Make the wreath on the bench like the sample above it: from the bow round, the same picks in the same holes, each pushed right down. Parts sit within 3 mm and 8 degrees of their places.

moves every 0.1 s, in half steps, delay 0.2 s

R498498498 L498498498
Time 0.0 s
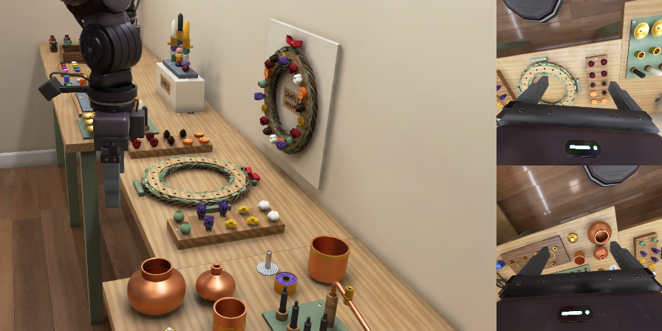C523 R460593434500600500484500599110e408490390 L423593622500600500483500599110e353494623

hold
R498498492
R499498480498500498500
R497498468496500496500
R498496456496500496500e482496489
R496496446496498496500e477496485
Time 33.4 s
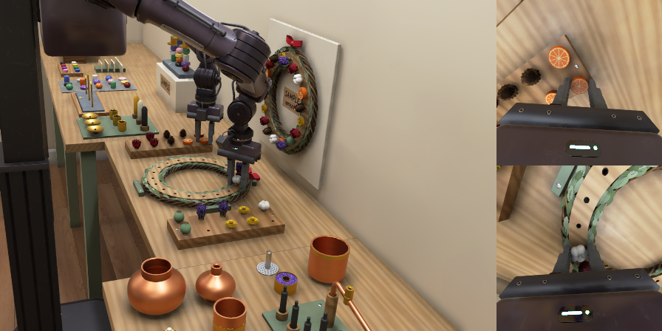C523 R508660582500600500411500546029e505556516 L479659659500600500597500476031e424546685

hold
hold
hold
R498494498 L498500498
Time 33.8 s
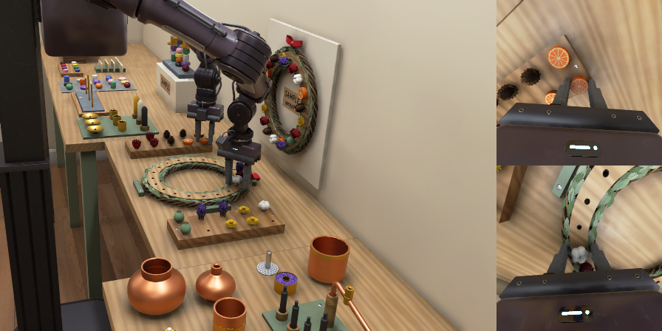C523 R508660581500600500411500546042e505556515 L479659659500600500597500476031e424546685

R498482498
R498468498
R498462498
R500464498
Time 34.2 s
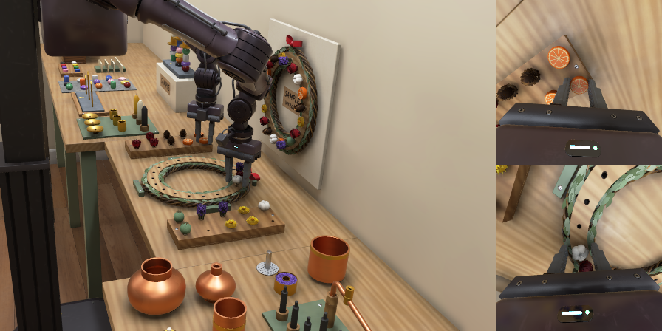C523 R508656581500600500411500546042e506554514 L479659659500600500597500476031e424546685

R500478498
hold
hold
R498500498500500500460
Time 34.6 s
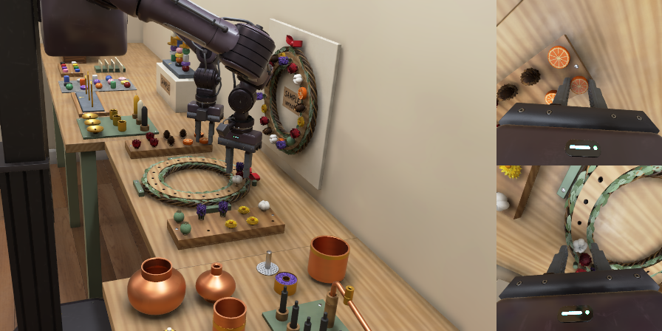C523 R508651581500600500411500546042e507552513 L479659659500600500597500476031e424546685

R498498498500500500460
R498498498500500500460
hold
R498500498500500500466
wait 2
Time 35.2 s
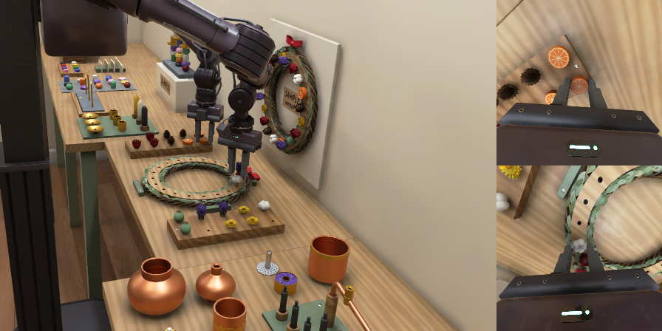C523 R508651581500600500411500546012e507552513 L479659659500600500597500476031e424546685

hold
hold
R498504498
R498512498
R500514498
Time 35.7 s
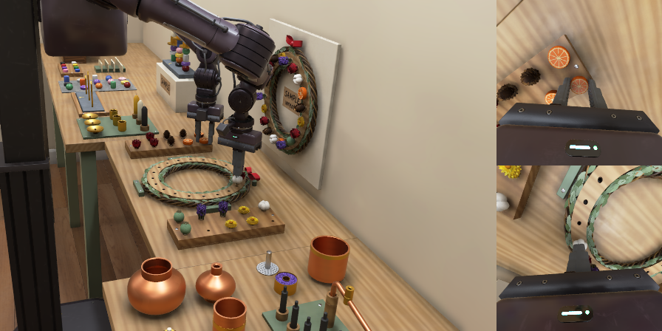C523 R508651581500600500411500546000e507553513 L479659659500600500597500476031e424546685

R500512498
R500518498
R500526498
R500528500
